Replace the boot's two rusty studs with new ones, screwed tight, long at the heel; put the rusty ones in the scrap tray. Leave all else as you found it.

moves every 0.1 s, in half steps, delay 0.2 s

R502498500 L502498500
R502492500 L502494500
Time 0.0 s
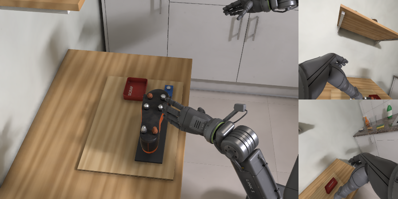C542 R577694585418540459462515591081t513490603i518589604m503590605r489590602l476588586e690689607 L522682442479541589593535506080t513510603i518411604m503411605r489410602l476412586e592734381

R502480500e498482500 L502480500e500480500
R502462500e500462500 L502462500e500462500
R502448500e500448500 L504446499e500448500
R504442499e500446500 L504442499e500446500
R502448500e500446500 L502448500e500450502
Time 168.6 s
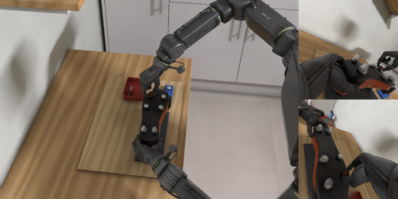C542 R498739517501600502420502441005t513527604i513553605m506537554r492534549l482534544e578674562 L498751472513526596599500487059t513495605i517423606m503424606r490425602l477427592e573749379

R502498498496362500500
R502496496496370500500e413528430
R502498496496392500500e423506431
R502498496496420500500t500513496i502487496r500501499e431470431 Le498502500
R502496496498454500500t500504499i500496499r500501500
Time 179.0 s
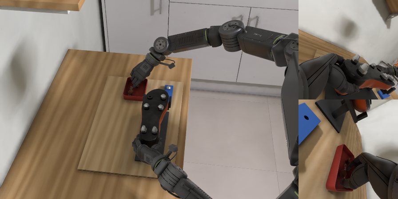C542 R483767566461590521446496416016t513519605i513559605m506537562r492534555l482533549e577700557 L498751472513526596599500487059t513495605i517423606m503424606r490425602l477427592e573749380

R548446494495482484500l500500501
R560466490493474476500
R571484489491470470500
R579492487489468468500
R585496487489466468500
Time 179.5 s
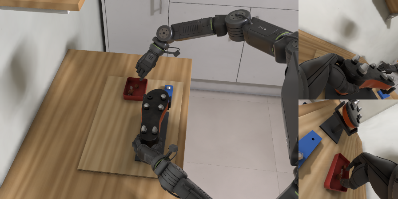C542 R493758565470595513458499409016t513519605i513559605m506537562r492534555l482533550e581693562 L498751472513526596599500487059t513495605i517423606m503424606r490425602l477427592e573749380

R585496487489466468500
R579496487489466468500
R571498489489468468500e488496492
R556508490493476474500e486498491
R544516492495482482500
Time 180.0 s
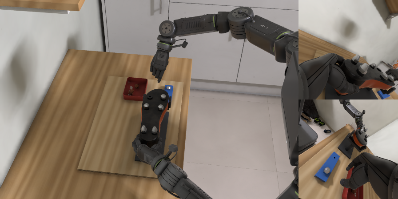C542 R511757562491600501481499402016t513519605i513559605m506537562r492534555l482533550e583691563 L498751472513526596599500487059t513495605i517423606m503424606r490425602l477427592e573749380

R530526493
R518532495
R510524496
R504512496
hold
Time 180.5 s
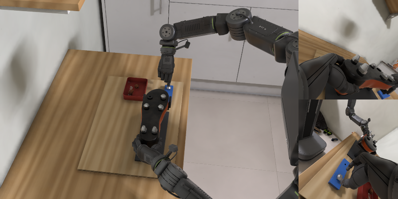C542 R517763561499600498489498401016t513519605i513559605m506537562r492534555l482533550e582693562 L498751472513526596599500487059t513495605i517423606m503424606r490425602l477427592e573749380

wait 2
R502500498
R500504498500498500500
R500510498
R500512498
R502512498500498498500
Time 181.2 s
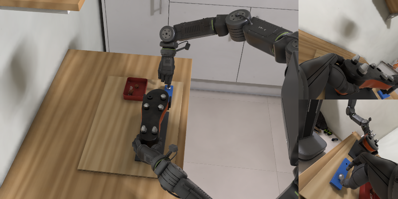C542 R517764561499600498489498401016t513519605i513559605m506537562r492534555l482533550e581694562 L498751472513526596599500487059t513495605i517423606m503424606r490425602l477427592e573749380

R502512496
R502512496
R502512498
R502512498
R502512498
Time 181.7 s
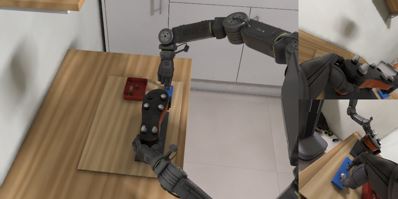C542 R517767561500600498490498400016t513519605i513559605m506537562r492534555l482533550e579696560 L498751472513526596599500487059t513495605i517423606m503424606r490425602l477427592e573749380

R502512498
R502510498
R502498498
hold
hold
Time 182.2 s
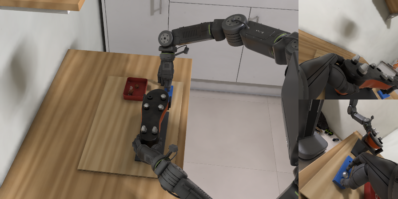C542 R517769561500600498490498400016t513519605i513559605m506537562r492534555l482533550e578697560 L498751472513526596599500487059t513495605i517423606m503424606r490425602l477427592e573749380

hold
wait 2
Rt500504500i500497500
Rt500506500i500495500
Ri500495500
Rt500502500i500498500
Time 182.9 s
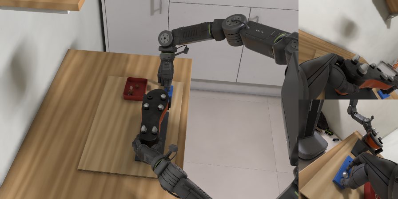C542 R517769561500600498490498400014t513521605i513557605m506537562r492534555l482533550e579697560 L498751472513526596599500487059t513495605i517423606m503424606r490425602l477427592e573749380

Rt500506498i500494498
Rt501512497i502489497m500500498r500500498l501500498
Rt501516495i502485495m500500497
Rr500500497
Rt501515495m500500497l500500498
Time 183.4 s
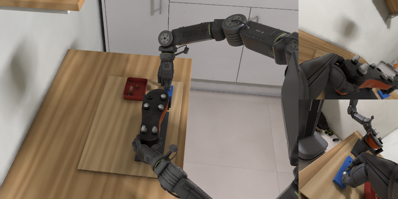C542 R517769561500600498490498400006t513526604i513552605m506537561r492534554l482533549e579697560 L498751472513526596599500487059t513495605i517423606m503424606r490425602l477427592e573749380

R502494498r500500498
R502490498m500500497r500500498l500500498
R502486498r500500498l501501498
R502484496
R502482496m500500498r500500498l500500498
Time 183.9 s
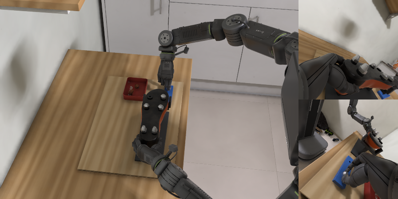C542 R517768561500600498490498401005t513526604i513552605m506537557r492534551l482533546e579696560 L498751472513526596599500487059t513495605i517423606m503424606r490425602l477427592e573749380

R502484498
R502488498 Lt502469495i500515500r499504500
Rm500501498r500501498l500501499
hold
hold
